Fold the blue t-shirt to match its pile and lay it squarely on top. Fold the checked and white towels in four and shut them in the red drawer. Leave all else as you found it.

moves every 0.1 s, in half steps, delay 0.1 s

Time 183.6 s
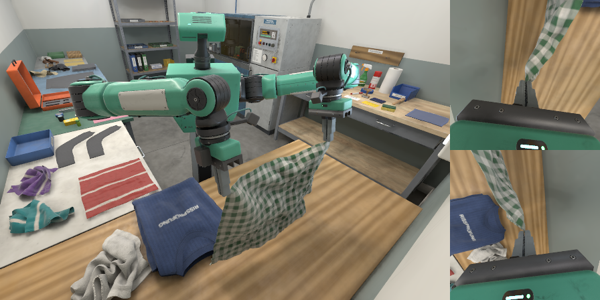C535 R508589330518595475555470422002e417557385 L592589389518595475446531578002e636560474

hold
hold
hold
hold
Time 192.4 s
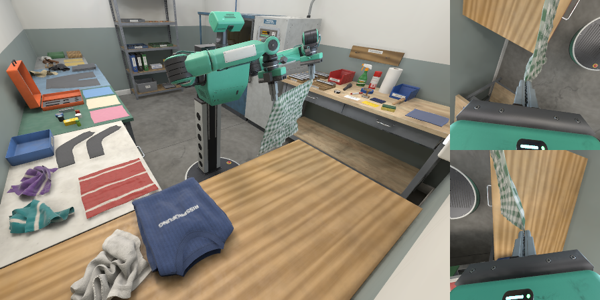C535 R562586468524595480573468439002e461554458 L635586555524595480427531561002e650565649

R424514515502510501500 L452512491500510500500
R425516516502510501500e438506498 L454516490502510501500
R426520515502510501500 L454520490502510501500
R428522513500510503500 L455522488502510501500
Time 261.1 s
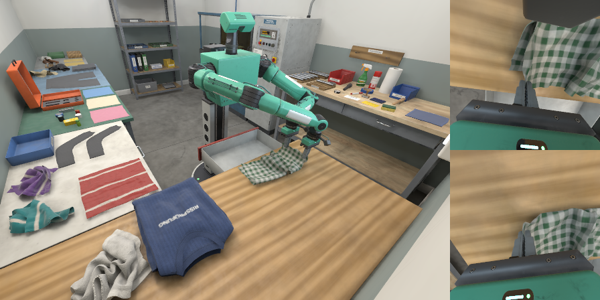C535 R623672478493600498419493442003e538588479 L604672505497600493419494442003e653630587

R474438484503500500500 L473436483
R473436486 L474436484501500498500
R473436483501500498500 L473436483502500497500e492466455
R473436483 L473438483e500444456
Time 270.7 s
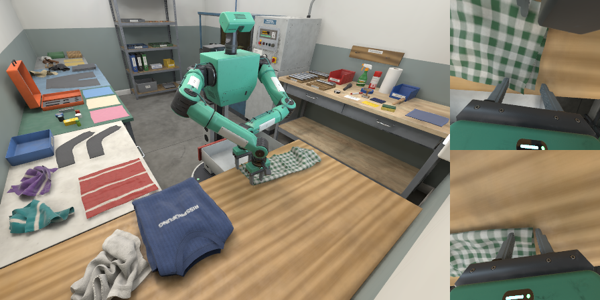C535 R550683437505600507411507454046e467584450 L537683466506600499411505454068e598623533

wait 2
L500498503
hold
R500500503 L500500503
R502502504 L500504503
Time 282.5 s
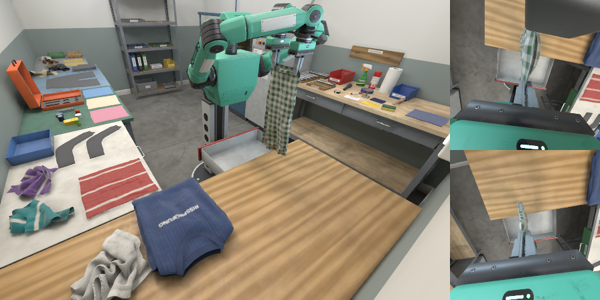C535 R585562482498600503418500442003e495526475 L567562507501600497418499442003e632528569

hold
hold
hold
hold
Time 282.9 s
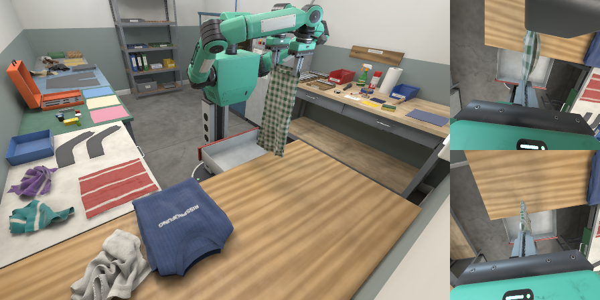C535 R585562482498600503418500442003e495526475 L567562507501600497418499442003e632528569

hold
hold
hold
hold
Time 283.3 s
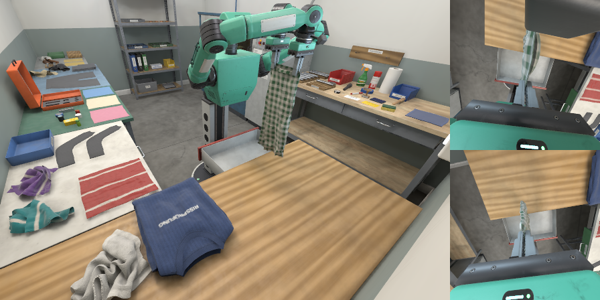C535 R585562482498600503418500442003e495526475 L567562507501600497418499442003e632528569

hold
hold
hold
hold
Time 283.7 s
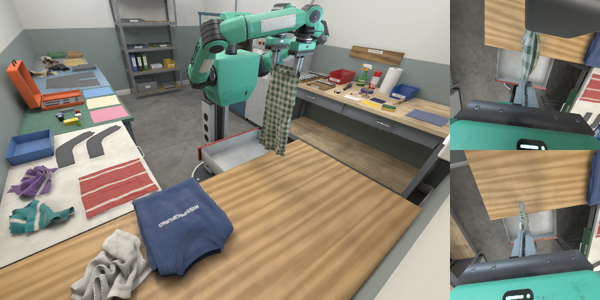C535 R585562482498600503418500442003e495526475 L567562507501600497418499442003e632528569

hold
hold
hold
hold
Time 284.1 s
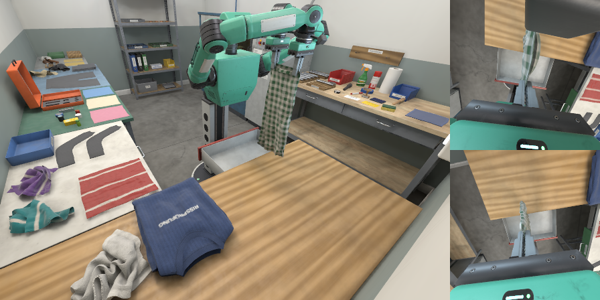C535 R585562482498600503418500442003e495526475 L567562507501600497418499442003e632528569

hold
hold
hold
hold
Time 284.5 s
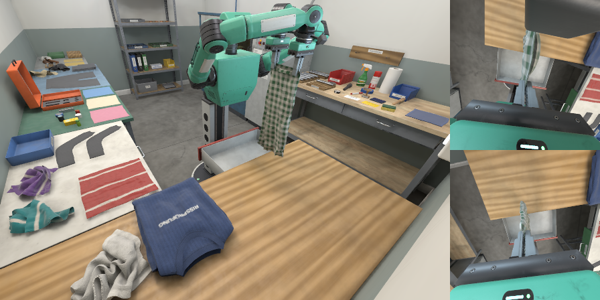C535 R585562482498600503418500442003e495526475 L567562507501600497418499442003e632528569

hold
hold
hold
hold
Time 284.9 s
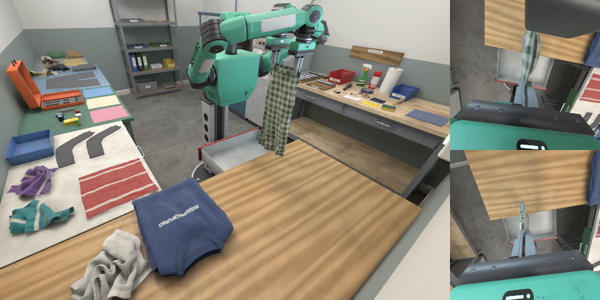C535 R585562482498600503418500442003e495526475 L567562507501600497418499442003e632528569

hold
hold
hold
B493499500
B479498500
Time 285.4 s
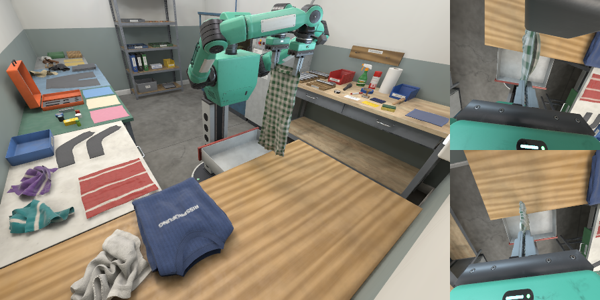C535 R585562482498600503418500442003e495526475 L567562507501600497418499442003e632528569

B463496501
B450495501
B443495501
B441495501
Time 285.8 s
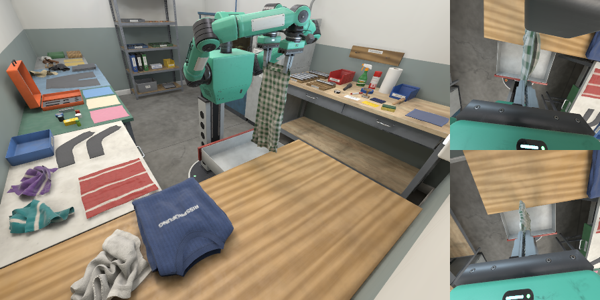C535 R574562494498600503419500442003e486526485 L556561520501600497418499442003e623528580

B445495501
B455495501
B469497501
B485498500
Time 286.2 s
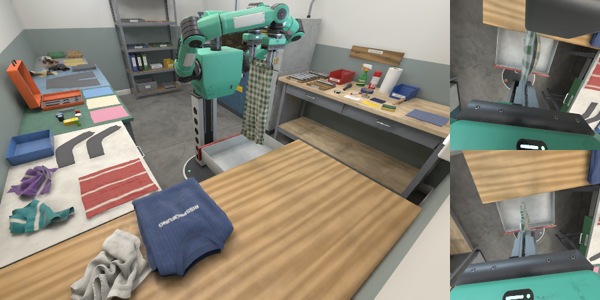C535 R560561511498600502419500442003e472527502 L542561537502600497419499442003e609529597

hold
hold
hold
R494494508 L494496508
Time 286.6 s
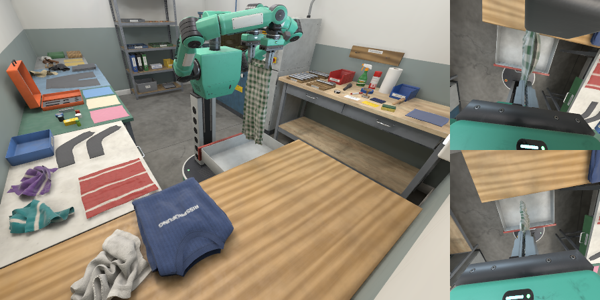C535 R560563511498600503419500442003e470527505 L542562537501600498419499442003e606529600

hold
hold
hold
hold
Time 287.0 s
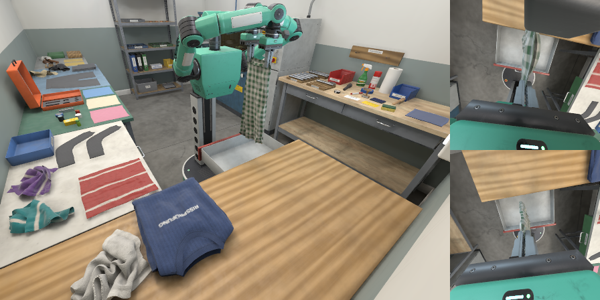C535 R559561512498600502419500442003e469526505 L541561538501600497418499442003e606528600

hold
hold
hold
hold
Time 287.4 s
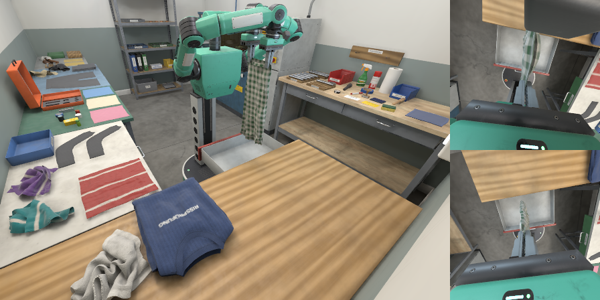C535 R559562512498600503419500442003e469526505 L541562538501600497418499442003e606528600

hold
E500512
E499536
E499561
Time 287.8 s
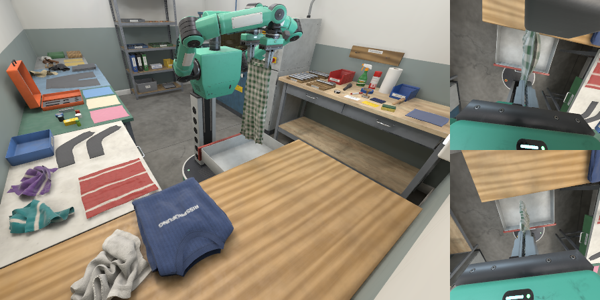C535 R559562512498600503419500442003e469526505 L541562538501600497418499442003e606528600

E499572
E499560
hold
hold
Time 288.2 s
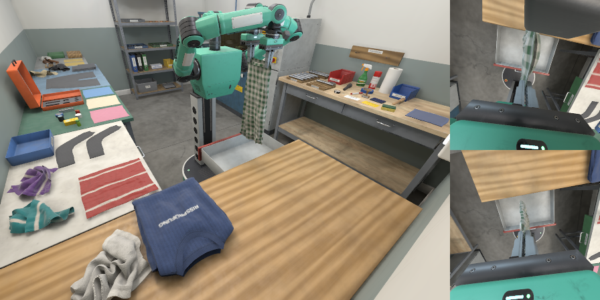C535 R559562512498600503419500442003e469526505 L541562538501600497418499442003e606528600

hold
hold
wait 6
R488506499 L488508499
R477516498 L477518498
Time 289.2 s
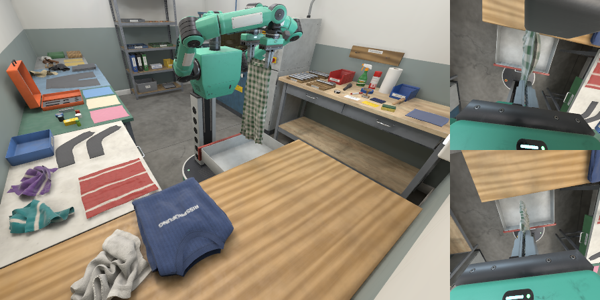C535 R559562512498600503419500442003e469526505 L541562538501600497418499442003e606528600

R461528492 L461528492
R451536490 L451534490
R446540489 L446540489
R446540489 L448542490
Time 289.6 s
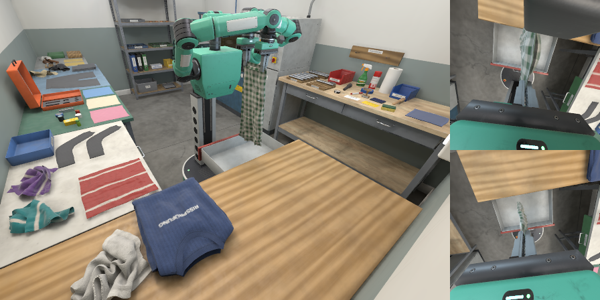C535 R553567510498600502419500442003e462528501 L535567536501600497418500442003e603529595

R448540490 L450542491
R450540491 L450540491
R450540491 L450540491e469506468
R450540491 L450540491
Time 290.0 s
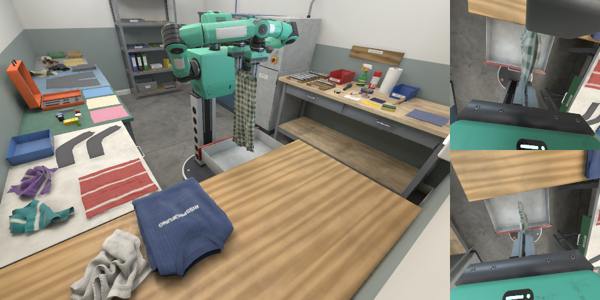C535 R542576508498600503419500442003e451533496 L524576533501600497419500442003e597531588

R451540490 L448540490
R451540490 L451540490
R451540490 L451540490
R451540493e453522491 L451542493
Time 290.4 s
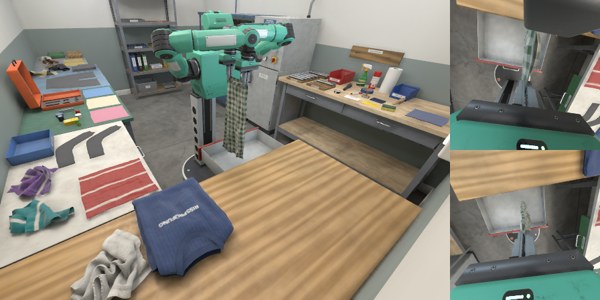C535 R531585505498600503419500442003e441538492 L513585531501600497419500442003e590533582

R456544496e459522493 L456546496498500499500
R464548499e467524491 L464550499
R482556505e486526488 L481556506
R499560512e504524488 L499560512
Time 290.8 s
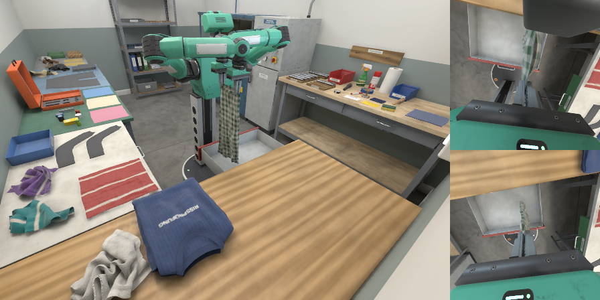C535 R522595503498600503419500442003e431542491 L504595529502600497418500442003e583536575

R517558522e524518490 L518558520
R529550528 L530552526
R539540532500500500500 L537540534
R543534536 L544534538
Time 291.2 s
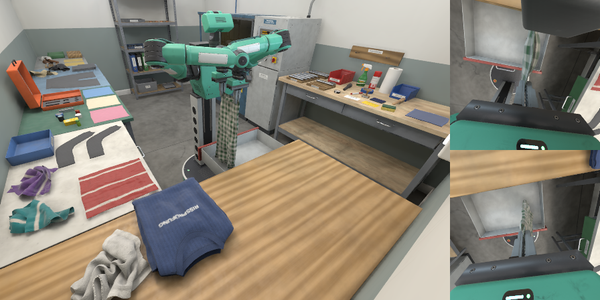C535 R524607506498600503419500442003e435546489 L506607531502600497418500442003e587541575

R547530538 L547530538e547510523
R549530537 L548530536e546510525
R549530537 L548530536e545512527
R548530536 L549530537
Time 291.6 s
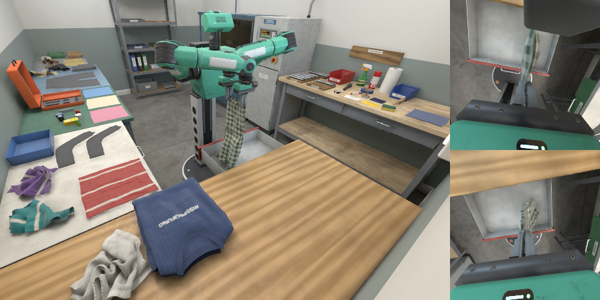C535 R534614513498600503419500442003e446547488 L515614539502600497418500442003e596543579

R547528538 L549528537
R548526539 L549526537
R551522539 L549522537
R551520539e566502515 L553520540
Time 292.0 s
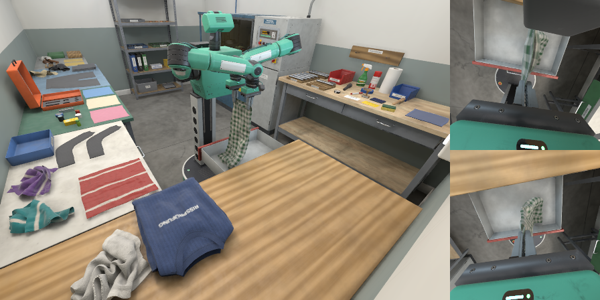C535 R544621520498600503419500442003e459549489 L526621546502600497418499442003e606546586

R551516539e564502516 L552518541
R552516541 L552516541
R553514540 L551514539
R551516539 L551514539
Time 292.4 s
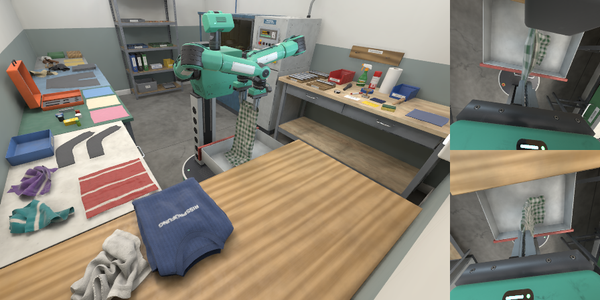C535 R555625528498600503419500442003e472549492 L537625554502600497418499442003e616548595

R551514539 L553516540e541510556
R550516540 L553516540
R550516540 L551514539
R549514537 L548514539
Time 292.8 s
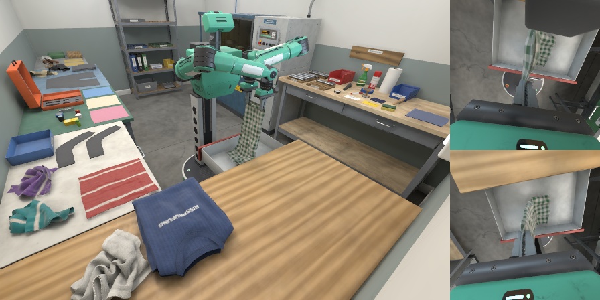C535 R566628536498600503419500442003e485552497 L548628561502600497418499442003e625551606

R540512530 L540512530
R528508522 L528508522
R512504511 L512504511
L500500503
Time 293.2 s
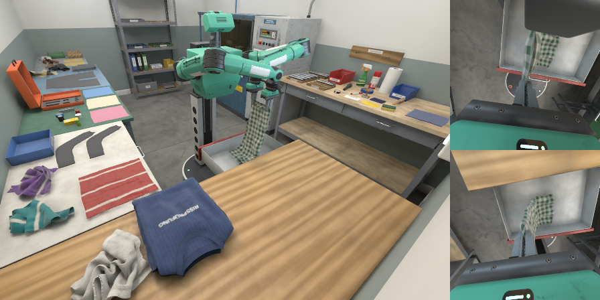C535 R575631542498600503419500442003e495554501 L557631568502600497418499442003e631554617

R496498499
hold
hold
hold
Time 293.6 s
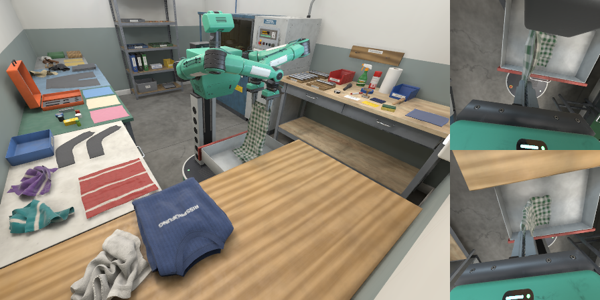C535 R575631543498600503418500442003e495554502 L557631568502600497418500442003e632554617

L498498499
R497498498
hold
hold
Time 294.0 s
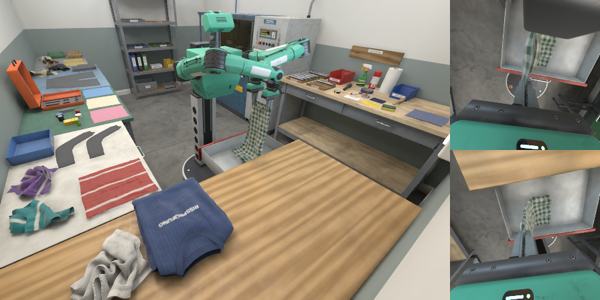C535 R576631543498600503419500442003e495554502 L557631568502600497418500442003e632554617

hold
hold
hold
hold
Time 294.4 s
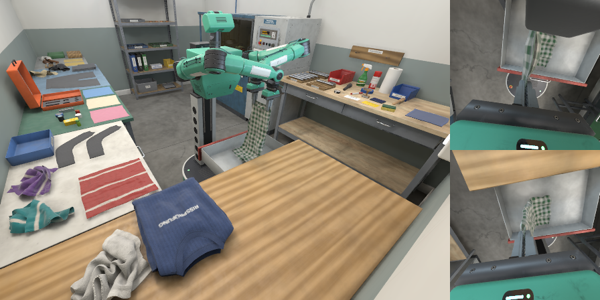C535 R576631542498600503419500442003e495554502 L557631568502600497418500442003e632554617

hold
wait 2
R503510507 L504510505
R511524513 L510526510
R520542517 L520542517
